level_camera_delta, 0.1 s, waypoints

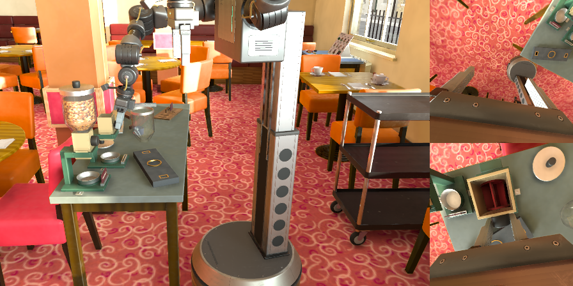R -384 495 1431, -25 97 -1, -5 0 100, 35. L -86 152 979, 0 100 0, -27 0 96, 110. Base. Camera 668, 0 37 93, 100 -1 0

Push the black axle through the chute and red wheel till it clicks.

R485504501500500500467 L501500500 B500500500
